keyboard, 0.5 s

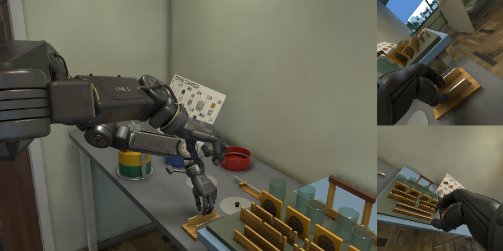R 48 399 775, 20 98 4, 96 -21 20, 19, tips 13 24 105, 20 55 106, 6 55 106, -8 33 56, -18 33 50. L 59 760 1127, 5 100 -7, -56 9 82, 18, tips 13 -24 104, 20 -55 105, 6 -55 105, -8 -34 56, -18 -32 50. Base. Camera 820, 1 38 93, 100 -2 0

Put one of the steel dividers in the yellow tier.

R> x1 L> f15 x1
